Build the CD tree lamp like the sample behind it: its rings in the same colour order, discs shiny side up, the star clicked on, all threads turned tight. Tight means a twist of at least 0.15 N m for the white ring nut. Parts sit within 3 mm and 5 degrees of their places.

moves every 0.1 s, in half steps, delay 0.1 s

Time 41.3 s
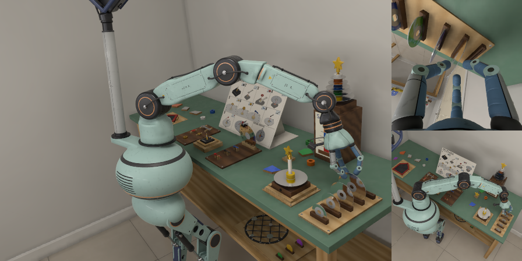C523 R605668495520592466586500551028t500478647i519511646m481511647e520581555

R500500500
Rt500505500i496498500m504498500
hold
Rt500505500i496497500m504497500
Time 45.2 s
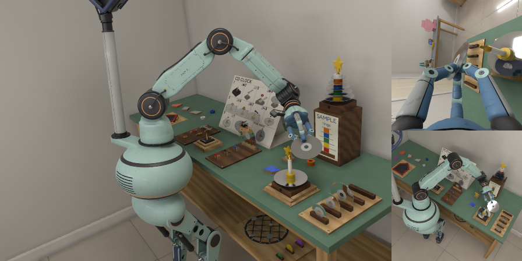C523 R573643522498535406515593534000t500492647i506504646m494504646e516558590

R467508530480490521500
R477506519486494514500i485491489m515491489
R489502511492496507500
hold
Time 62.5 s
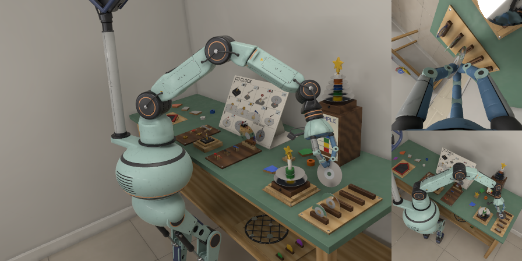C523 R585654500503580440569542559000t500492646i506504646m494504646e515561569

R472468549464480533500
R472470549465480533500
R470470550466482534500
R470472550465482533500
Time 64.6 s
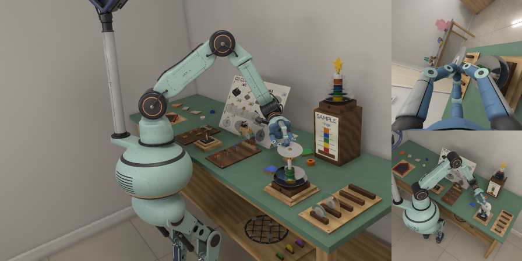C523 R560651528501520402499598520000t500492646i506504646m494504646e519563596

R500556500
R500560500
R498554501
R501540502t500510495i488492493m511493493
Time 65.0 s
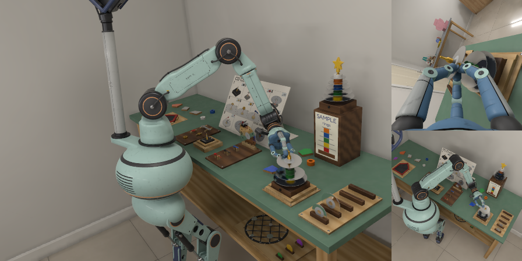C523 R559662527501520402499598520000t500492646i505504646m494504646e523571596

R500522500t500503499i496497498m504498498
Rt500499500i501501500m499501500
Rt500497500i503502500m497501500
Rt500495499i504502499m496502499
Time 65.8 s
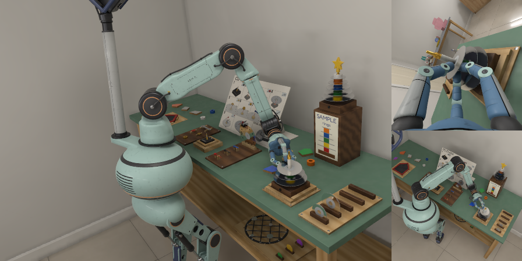C523 R559667527501520402499598520011t500486647i511507646m489507646e525575596

hold
hold
hold
R500500522
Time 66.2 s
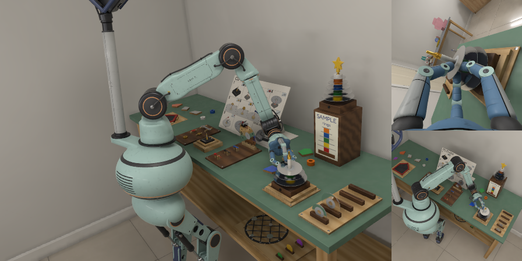C523 R559667527501520402499598520013t500486647i512507646m488508646e525575596

R498500546502500499500
R491494561504498500500
R482490571510496503500
R469482585514492503500
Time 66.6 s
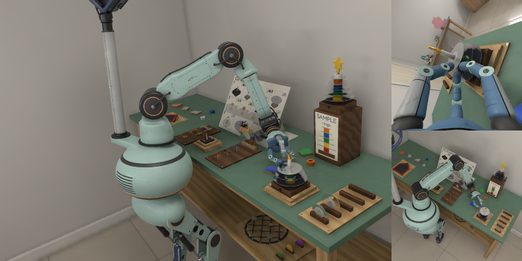C523 R558666538502523403499597523013t500486647i512507646m488508646e522571604

R458474596519492504500
R452472604524490506500
R451470607524490506500
R451470607524490506500
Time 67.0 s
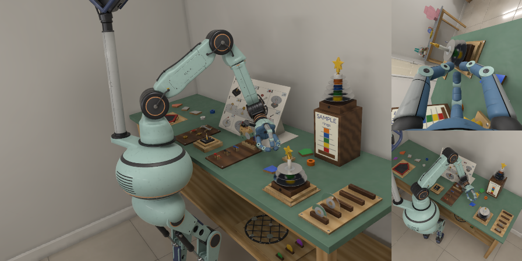C523 R551662556508535407494594534013t500486647i512507646m488508646e514560613

R450470609524490506500
R450470609524492506500
R450470609526492505500
R450470609526490505500
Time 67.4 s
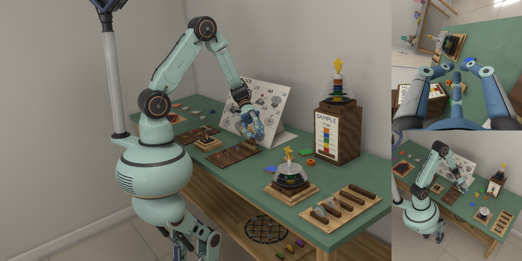C523 R540656580513550415488586549013t500486647i512507646m488508646e497546622

R451470607524490506500
R452470609524490508500
R452472609524490508500
R453474610524490506500
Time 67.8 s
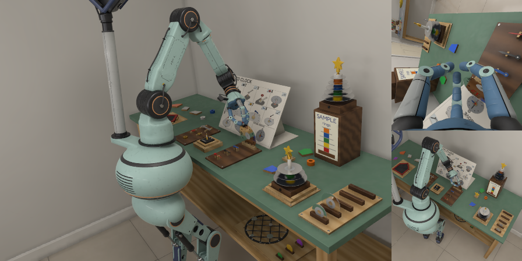C523 R528649607518567428479574564013t500486647i512507646m488508646e477533624

R453478612526490505500
R458486613526490507500
R463492615526490507500t500494500i505503500m495503500
R467500615526490505500t500483500i514508500m486508500
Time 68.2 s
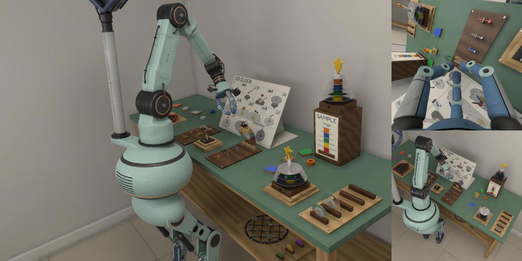C523 R518646631521580443471560574013t500485647i513507646m488508646e468530625

R469508619526488505500
R474518617524488508500
R478524616524488508500
R481528617526490505500
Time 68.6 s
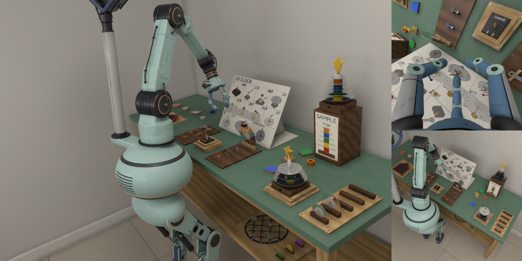C523 R512648657521589460462545580044t500469647i525515646m475515646e466532631

R481532619526490505500
R483532616526488505500
R483532616526488505500m499500500
R483534616526488505500
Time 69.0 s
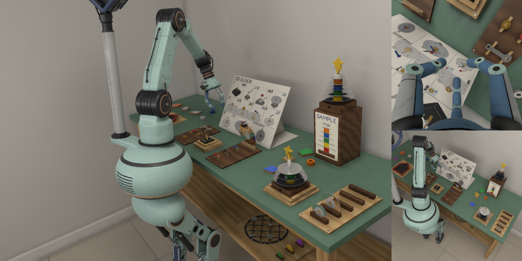C523 R507655683521595478454529584045t500469647i526515646m474516646e467537640

R483534618526488505500
R483532616526490505500
R483534618528488506500
R483534618527488504500
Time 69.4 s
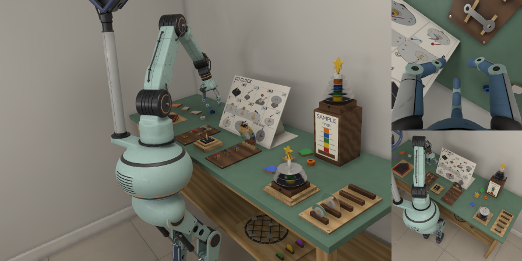C523 R503661705518598494447515583046t500469647i526515646m473515646e468543648

R484534615526488505500
R483534616526488505500
R484534613526490505500
R487534606523490504500
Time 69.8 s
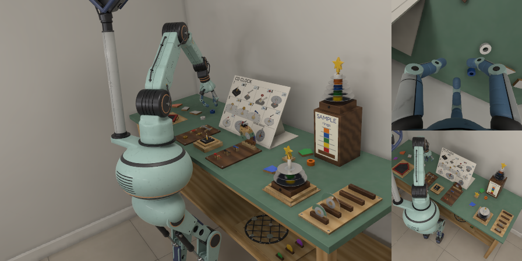C523 R499668731514598513440498580046t500469647i526515646m473516646e468553658

R490536590520492503500
R495538560514494503500
R502538533
R506524515
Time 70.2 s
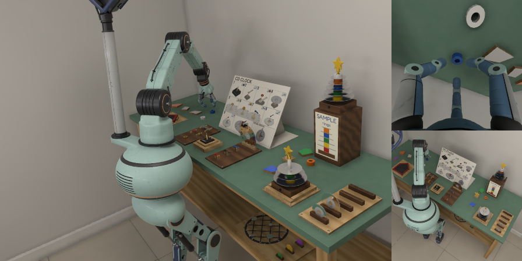C523 R496677751510596527435485575046t500469647i526515646m473516646e469567667

R504510505
R502502499502500499500
hold
hold
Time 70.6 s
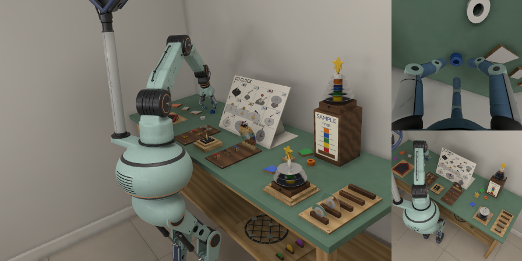C523 R497679752510595528435485575046t500469647i526515646m473516646e469568667

R502520506
R506540510
R507546512
R505538513
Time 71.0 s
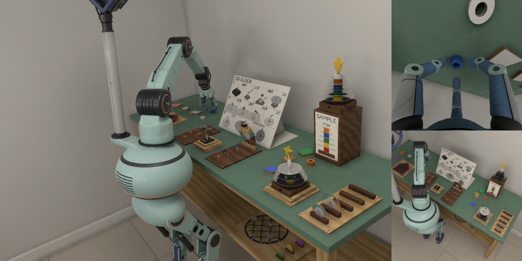C523 R498684753510596528435485575046t500469647i526515646m473516646e470573670

R503522507
hold
Rt500504500i496498500m504498500
hold
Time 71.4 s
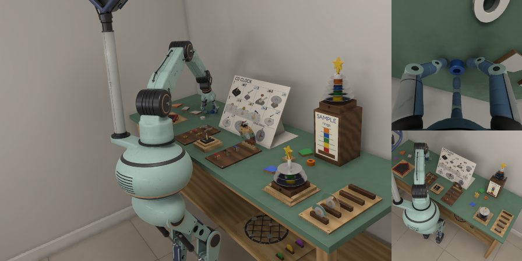C523 R498688754510595528435485575045t500470646i526515646m473515646e471576671

Rt500504500
Rt500504500i496498500m504498500
Rt500504500i497498500m504498500
Ri497498500m504498500
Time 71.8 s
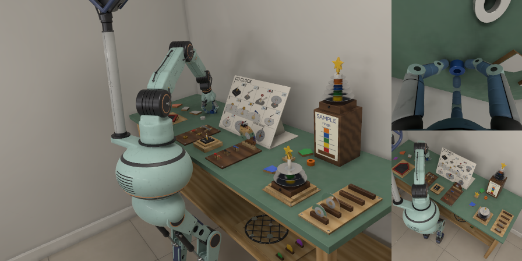C523 R498688754510595528435485575035t500475646i522513646m478513646e471576671

Rt500504500i497498500m504498500
Ri497498500m504498500
Rt500504500i496498500m501499500
Rt500501499i497498498m504498498
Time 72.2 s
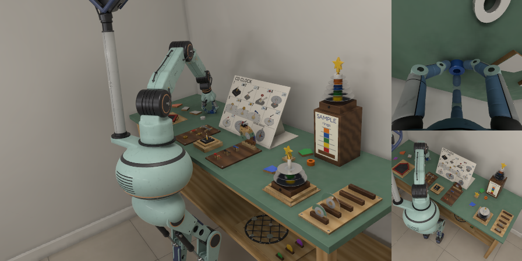C523 R498688754510595528435485575028t500478646i519512647m480512647e471576671

Rt500505498i492495496m509495496
Rt500509496i487492493m514492493
hold
Rt500508497i490494495m510494495
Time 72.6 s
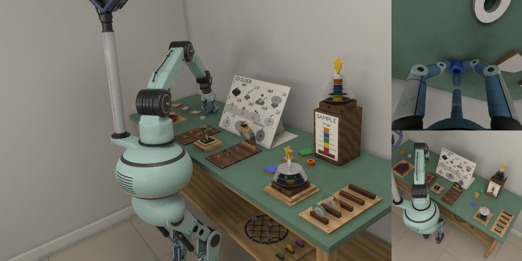C523 R498688754510595528435485575026t500479646i518511646m482511646e471576671

Rt500506498i493495497m508495497
R500502500
hold
R499490498t500507497i492495496m509495496
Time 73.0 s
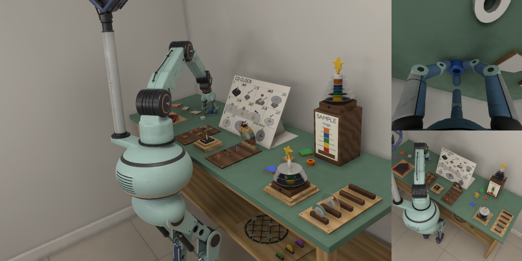C523 R498688754510595528435485575026t500478646i518511646m482511646e471576671

R497470493t500508497i490494496m510494495
R498452473500504500500t500506497i492495496m508495496
R498444445500512500500
R499442419500518500500
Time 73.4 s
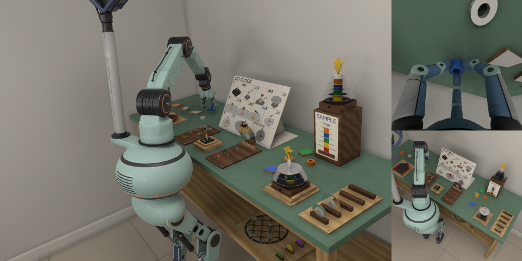C523 R498679748511595528438485577026t500478646i518510646m482510646e470566666

R498444400498520501500t500507497
R499446391498522501500t500508497i491495496m510494496
R500448389498524501500t500510497i489494495m511493495
R502450388498524501500t500510496m512493494
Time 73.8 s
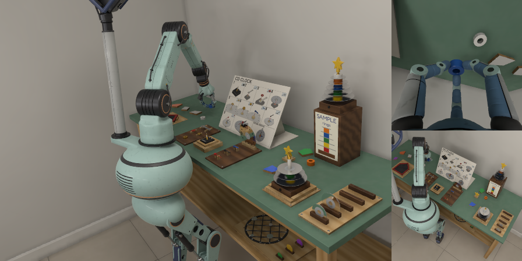C523 R498667725516595526452485586026t500478646i518510646m482510646e467546651

R504452387498524501500i489493494
R508456383498526501500
R515462383496526501500
R520468385496524501500
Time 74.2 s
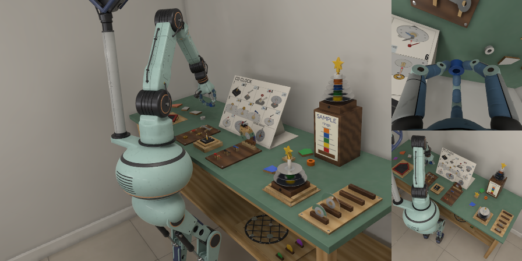C523 R499659703519595523466484593026t500479646i518510646m482510646e465535638

R526472385498524501500
R530478383498524501500
R534482384496524501500
R538486382496524500500
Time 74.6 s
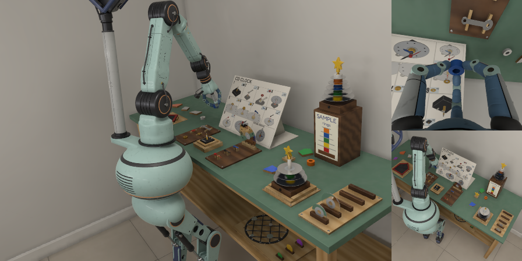C523 R506653675522596518485485598026t500478646i518510646m482510646e461525619

R543488383497524499500
R543490385498524501500
R543490383498524501500
R543490383498524501500
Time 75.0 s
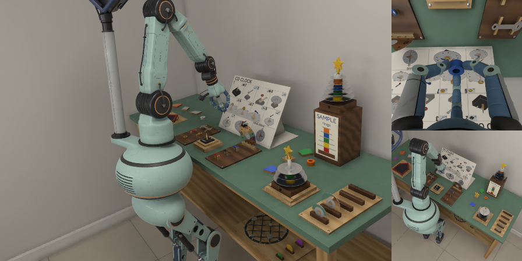C523 R514651653525596514500485599026t500478646i518510646m482510646e459522611

R543488383497524499500
R542488381496526500500
R543490383496526501500
R544490380498524501500
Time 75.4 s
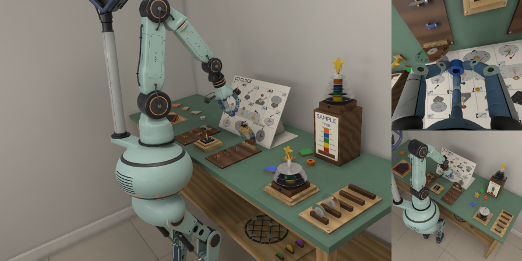C523 R523648625526596508521486597026t500478646i518510646m482510646e456520603

R544490380497524499500
R544490380497524499500
R542490381498524501500i490492495m511492495
R544490380496524501500
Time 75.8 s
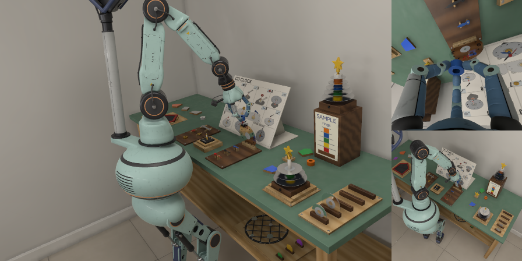C523 R532646600527596504537486592026t500478646i518510646m482510646e458520600

R542492381496524501500
R542490381497524499500
R542490381497526499500
R542490381498526501500
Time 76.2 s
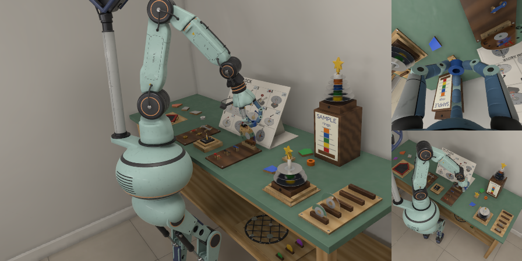C523 R541644575527596498553487584026t500478646i518510646m482510646e466522595

R544490380498524501500
R544490380496524500500
R541490384496524500500
R541490384497524499500
